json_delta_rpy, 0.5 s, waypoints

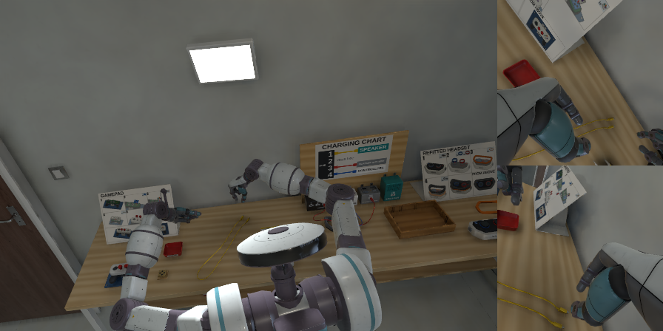R 918 22 992, 0 0 -100, 72 70 0, 9, tips 21 38 153, 24 79 155, 9 55 93. L 818 265 1036, 7 -91 -40, -51 -38 77, 15, tips 21 -33 154, 23 -83 155, 9 -54 93. Base. Camera -487 144 2186, 81 -12 -57, -22 -97 -12

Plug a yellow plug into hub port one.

{"right": {"position": {"x": 22.0, "y": 1.2, "z": -93.6}, "rotation": {"roll": -0.1, "pitch": 0.3, "yaw": 0.0}, "grip": 0.08, "thumb": {"thumb_x": -0.1, "thumb_y": 0.0, "thumb_z": 0.0}, "index": {"index_x": 0.6, "index_y": 0.1, "index_z": -0.2}, "middle": {"middle_x": 0.0, "middle_y": 0.0, "middle_z": 0.1}}, "left": {"position": {"x": -5.5, "y": 1.1, "z": -1.5}, "rotation": {"roll": 0.0, "pitch": 0.0, "yaw": 0.5}, "grip": 0.14, "thumb": {"thumb_x": 0.1, "thumb_y": 2.2, "thumb_z": 0.0}, "index": {"index_x": -0.8, "index_y": -2.6, "index_z": 0.0}, "middle": {"middle_x": 0.0, "middle_y": -0.5, "middle_z": -0.6}}, "base": {"forward": -0.1, "left": -0.2, "turn_left": 0.0}}
